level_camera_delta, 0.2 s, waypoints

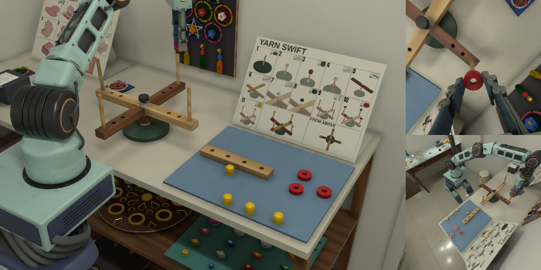R -76 582 1492, 1 100 1, -36 0 93, 39. Base. Camera 1610, 0 54 84, 100 0 0

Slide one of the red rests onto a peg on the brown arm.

R497504499500500500495 B500500500
